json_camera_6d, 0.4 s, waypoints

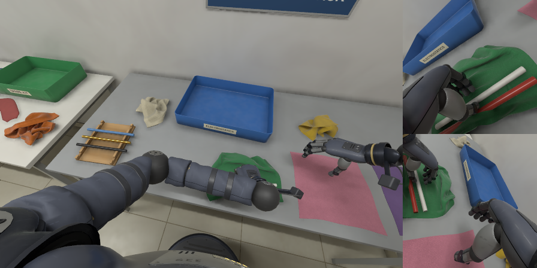R 408 102 565, -6 56 82, -68 -63 38, 80, tips 15 0 124, 21 94 125, 4 94 125, -12 95 121, -28 95 107. L 182 190 639, 0 59 81, -4 81 -59, 21, tips 15 -29 124, 21 -65 126, 4 -65 126, -13 -65 121, -28 -67 109. Base. Head 10 52. Camera 642, 0 -61 -79
{"right": {"position": [0.408, 0.102, 0.565], "rotation": [-0.732, 0.538, -0.417, -0.679, -0.626, 0.384], "gripper": 0.080, "thumb": [0.015, 0.000, 0.124], "index": [0.021, 0.094, 0.125], "middle": [0.004, 0.094, 0.125], "ring": [-0.012, 0.095, 0.121], "little": [-0.028, 0.095, 0.107]}, "left": {"position": [0.182, 0.190, 0.639], "rotation": [0.999, 0.037, -0.022, -0.042, 0.808, -0.588], "gripper": 0.021, "thumb": [0.015, -0.029, 0.124], "index": [0.021, -0.065, 0.126], "middle": [0.004, -0.065, 0.126], "ring": [-0.013, -0.065, 0.121], "little": [-0.028, -0.067, 0.109]}, "base": [0.000, 0.000, 0.000], "head": [0.175, 0.909]}

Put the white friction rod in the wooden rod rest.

{"right": {"position": [0.408, 0.102, 0.565], "rotation": [-0.732, 0.538, -0.417, -0.679, -0.626, 0.384], "gripper": 0.080, "thumb": [0.015, -0.001, 0.124], "index": [0.021, 0.094, 0.125], "middle": [0.004, 0.094, 0.125], "ring": [-0.012, 0.095, 0.121], "little": [-0.028, 0.095, 0.107]}, "left": {"position": [0.182, 0.191, 0.644], "rotation": [0.999, 0.036, -0.021, -0.042, 0.808, -0.587], "gripper": 0.022, "thumb": [0.015, -0.028, 0.125], "index": [0.021, -0.065, 0.126], "middle": [0.004, -0.065, 0.126], "ring": [-0.013, -0.065, 0.121], "little": [-0.028, -0.067, 0.109]}, "base": [0.000, 0.000, 0.000], "head": [0.177, 0.909]}
